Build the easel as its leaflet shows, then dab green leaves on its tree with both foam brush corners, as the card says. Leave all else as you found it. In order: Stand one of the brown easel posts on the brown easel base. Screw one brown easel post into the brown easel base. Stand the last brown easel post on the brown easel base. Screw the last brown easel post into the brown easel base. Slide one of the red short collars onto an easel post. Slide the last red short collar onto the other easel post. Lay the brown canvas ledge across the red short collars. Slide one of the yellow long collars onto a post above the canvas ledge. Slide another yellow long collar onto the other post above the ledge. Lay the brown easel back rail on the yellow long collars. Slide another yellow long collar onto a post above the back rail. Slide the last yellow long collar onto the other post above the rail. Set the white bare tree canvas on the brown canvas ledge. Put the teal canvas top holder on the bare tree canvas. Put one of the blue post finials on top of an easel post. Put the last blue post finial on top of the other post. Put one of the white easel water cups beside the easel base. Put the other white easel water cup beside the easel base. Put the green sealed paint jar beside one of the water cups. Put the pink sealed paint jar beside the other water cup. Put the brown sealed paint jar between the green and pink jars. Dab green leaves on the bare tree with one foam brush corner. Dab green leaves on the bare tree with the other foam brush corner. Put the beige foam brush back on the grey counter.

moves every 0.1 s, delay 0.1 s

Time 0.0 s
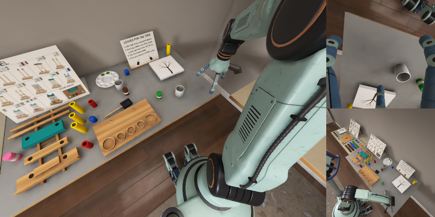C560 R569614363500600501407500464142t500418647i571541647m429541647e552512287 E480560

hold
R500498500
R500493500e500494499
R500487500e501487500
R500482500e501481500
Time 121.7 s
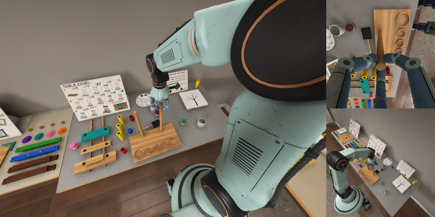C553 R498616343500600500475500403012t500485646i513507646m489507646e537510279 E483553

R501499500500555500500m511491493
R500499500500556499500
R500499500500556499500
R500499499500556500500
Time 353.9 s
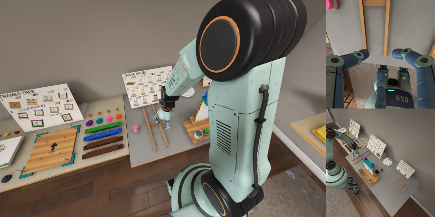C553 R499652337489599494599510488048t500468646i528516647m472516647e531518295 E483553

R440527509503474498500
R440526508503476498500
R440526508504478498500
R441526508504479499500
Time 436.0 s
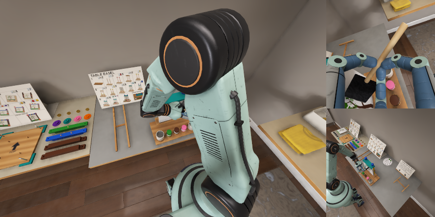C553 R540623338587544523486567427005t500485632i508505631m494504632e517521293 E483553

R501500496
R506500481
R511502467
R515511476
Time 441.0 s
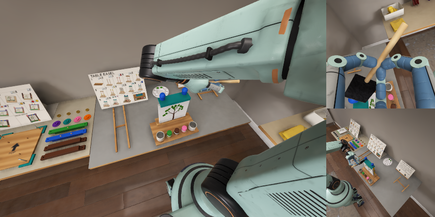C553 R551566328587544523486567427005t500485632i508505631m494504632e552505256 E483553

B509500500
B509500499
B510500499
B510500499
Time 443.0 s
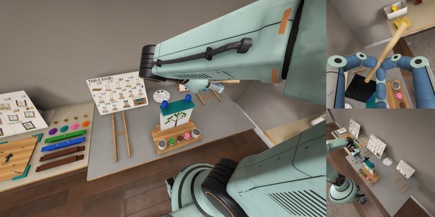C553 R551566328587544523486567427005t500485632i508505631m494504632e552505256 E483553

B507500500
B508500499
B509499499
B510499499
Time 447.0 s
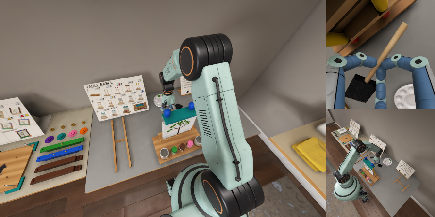C553 R512658360507596472436526573005t500485632i508505631m494504632e528537319 E483553

R491550495510521500500
R495537497507513500500
R497524498504506500500
R499511499502502500500
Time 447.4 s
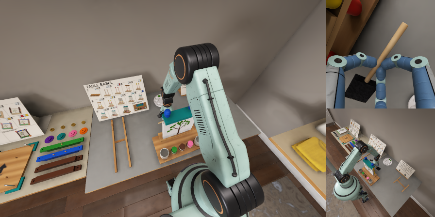C553 R509678359501598482458517589005t500485632i508505631m494504632e525544324 E483553

hold
hold
hold
R499506500
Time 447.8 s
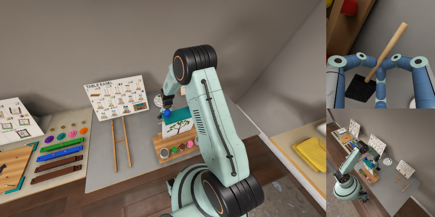C553 R508680359501599483459516590005t500485632i508505631m494504632e524545325 E483553

R499513500
R498518499
R498520499
R498517499
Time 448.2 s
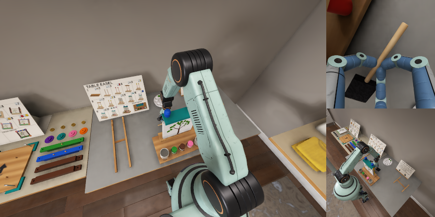C553 R508686359501599483459516590005t500485632i508505631m494504632e523549327 E483553

R499513499
R499507500
hold
R500500500
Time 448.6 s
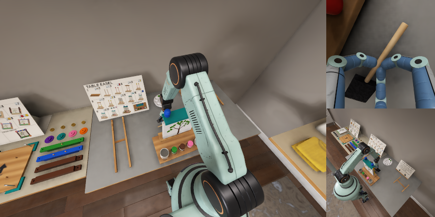C553 R507691358501599483459516590005t500485632i508505631m494504632e522553329 E483553

hold
R500501500
R500503500
R500504500
R500505500
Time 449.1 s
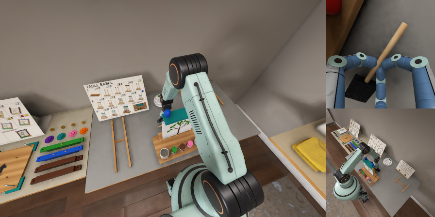C553 R507691358501599483459516590005t500485632i508505631m494504632e522554330 E483553

R500506500
R500506500
R500505500
R500505500
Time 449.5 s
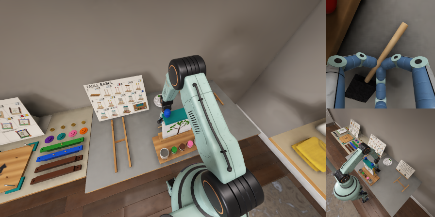C553 R507694358501599483459516590005t500485632i508505631m494504632e521556331 E483553

R500506500
R500505500
R500500500
hold
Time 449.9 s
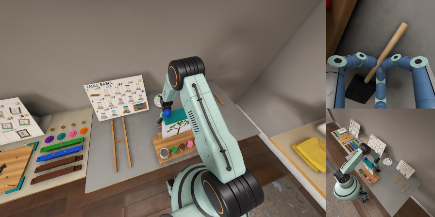C553 R507695359501599484459515590005t500484632i508504631m494504631e521557331 E483553

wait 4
Rt500508495i500497500m503495497
Rt500503498i500499500m501498499
Rt500499500i501500500m499500500
Rt500497500i503501500m497501500
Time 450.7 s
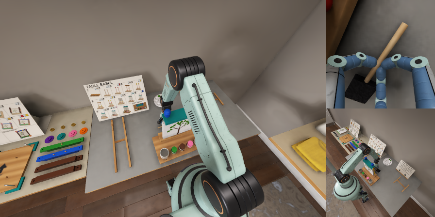C553 R507695359501599484459515590006t500484633i508505631m494504632e521557331 E483553

R500500500t500496500i505502500m495502500
Rt500490501i512506501m485508501
Rt500492500i510506501m484509501
Rt500498499m486508501
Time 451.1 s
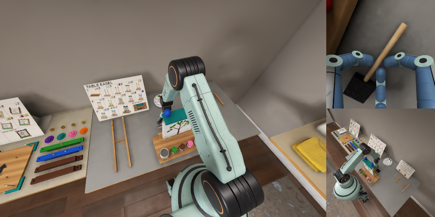C553 R507695359501599484459515590022t500476633i516508632m487508631e521557331 E483553

Rm490505501
Rt500503500m493504502
hold
R500495500m496502503
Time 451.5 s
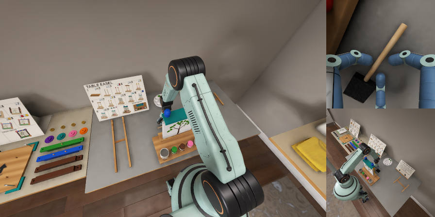C553 R507695359501599484459515590033t500476633i520512632m478513630e521557331 E483553

R500488501m497501504
R499480504m502498501
R497473508m505497500
R496468511
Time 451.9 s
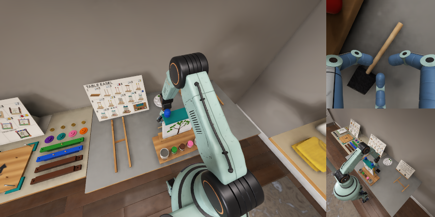C553 R507688360501599484459515590034t500477633i520512632m476514634e522553329 E483553

R495465513m504499499
R493462519m502499499
R492460524
R491460525
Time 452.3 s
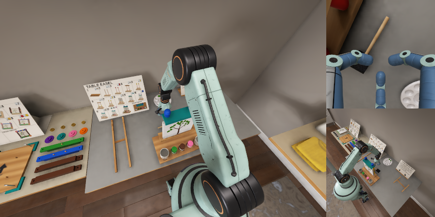C553 R504672367501599484459515590031t500477633i520512632m480512633e524545325 E483553

R491461525
R493469520
R496480513
R498491507
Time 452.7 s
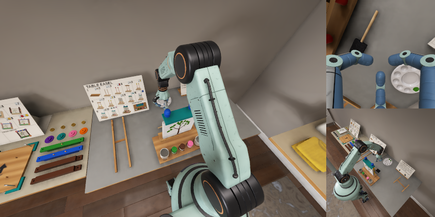C553 R501657376501599483459515590030t500477633i520512632m480511632e525542323 E483553

hold
hold
hold
hold
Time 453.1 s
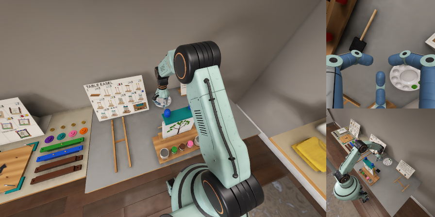C553 R500655377501599483459516590030t500477633i520512632m480511632e525542323 E483553

hold
hold
hold
hold
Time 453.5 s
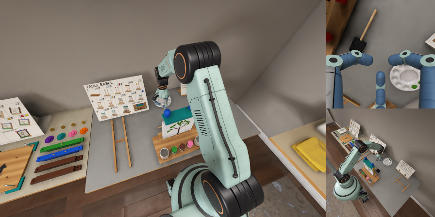C553 R500655377501599483459516590030t500477633i520512632m480511632e525542323 E483553

hold
hold
hold
hold
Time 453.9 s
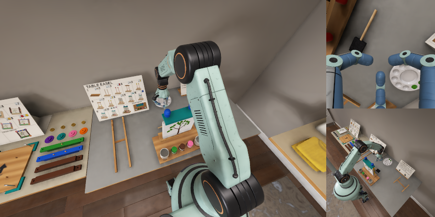C553 R500655377501599483459515590030t500477633i520512632m480511632e525542323 E483553

done
